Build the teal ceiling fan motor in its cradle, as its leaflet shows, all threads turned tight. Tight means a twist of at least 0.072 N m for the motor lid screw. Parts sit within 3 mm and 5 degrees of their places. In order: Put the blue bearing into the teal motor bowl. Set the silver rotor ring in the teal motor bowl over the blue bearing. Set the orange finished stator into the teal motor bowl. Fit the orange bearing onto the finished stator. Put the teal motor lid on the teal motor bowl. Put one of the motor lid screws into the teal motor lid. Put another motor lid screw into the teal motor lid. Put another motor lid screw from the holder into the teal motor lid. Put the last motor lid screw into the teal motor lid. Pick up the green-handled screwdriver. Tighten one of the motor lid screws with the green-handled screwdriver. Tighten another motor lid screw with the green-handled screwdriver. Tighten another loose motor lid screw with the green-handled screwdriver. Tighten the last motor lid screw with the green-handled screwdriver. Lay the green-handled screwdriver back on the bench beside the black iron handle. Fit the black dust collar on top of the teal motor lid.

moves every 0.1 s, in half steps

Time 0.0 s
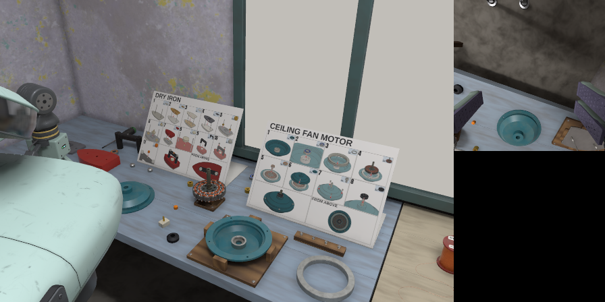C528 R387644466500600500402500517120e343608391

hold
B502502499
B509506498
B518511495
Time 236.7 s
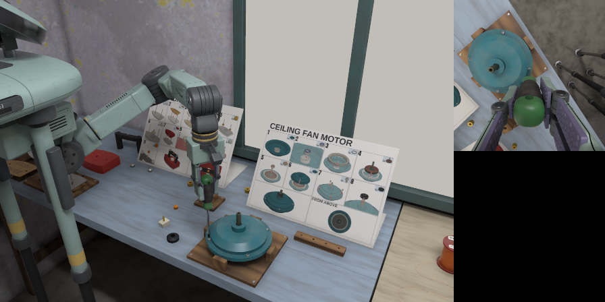C528 R487645460500600500414500449031e448600540

R500498500500374500500e498496500
R498500500500376500500e502506500
R500500502502376500500e498496500
R500500502502378500500e500500500
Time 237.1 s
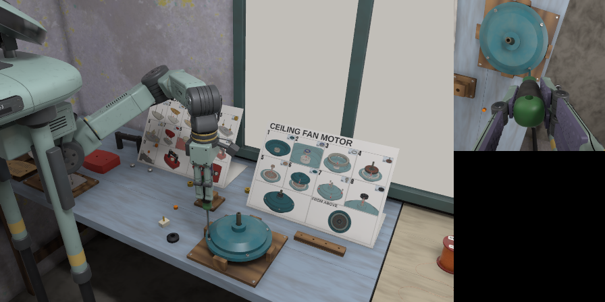C528 R487645460500600500483500401031e448599540

R500498500500376500500e502502500
R498498500500374500500e502504500
R498500500500376500500e500500500
R500500500500374500500e498496500
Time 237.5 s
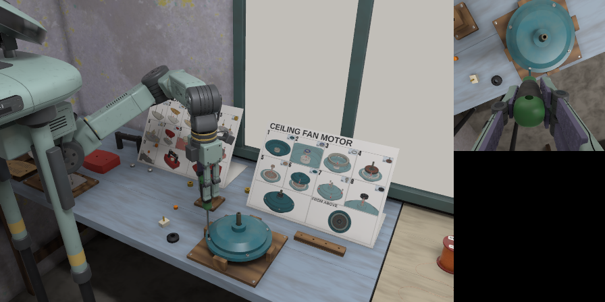C528 R486645460500600500565500424031e448600541

R500500500500376500500e498494500
R500500500500384500500e500500500
R498506500500424500500
R500512500500476500500
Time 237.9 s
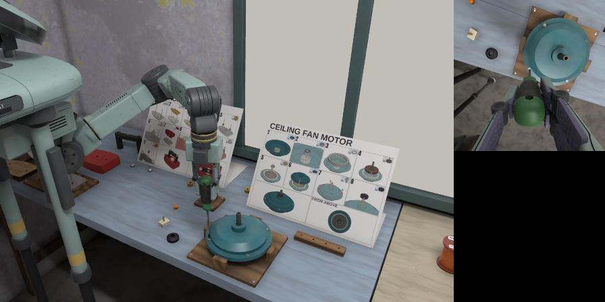C528 R486646460500600500598500480031e448599541

R500510500500544500500
R500504500500592500500
R500502500500620500500
R500502500500624500500
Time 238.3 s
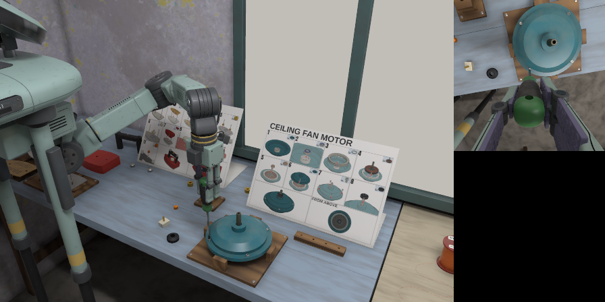C528 R486646460500600500567500425031e450604541

R500502500500626500500
R500502500500624500500e511524499
R502502500500624502500e502506499
R502502500500624502500
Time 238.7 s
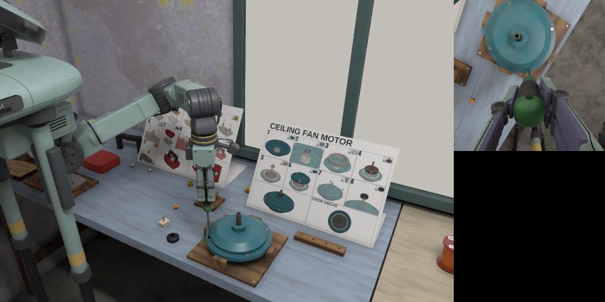C528 R487646460500600500486500401031e452608540

R500502500500624502500e500500500
R500502500500626500500
R500502500500626500500e496490501
R500500500500624500500
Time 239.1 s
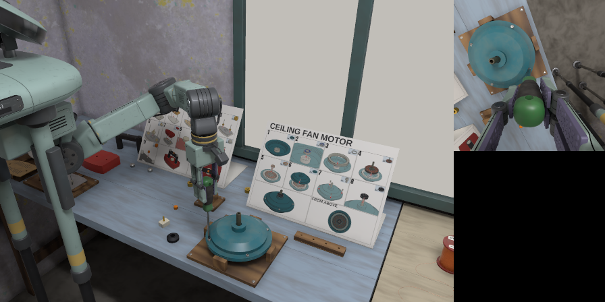C528 R487646460500600500414500448031e452609540

R500500500500622502500e498494500
R500500498500624500500e500498498
R500500500500624500500e500498498
R498500500500622500500e500500498
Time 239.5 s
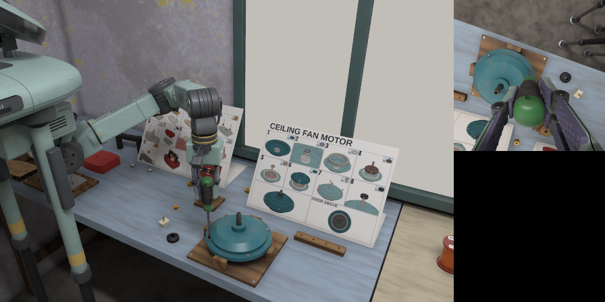C528 R487646460500600500405500531031e452609540

R500500500500626500500
R498500500500626500500e500498498
R500500500502622500500
R500500500500622500500e498492500
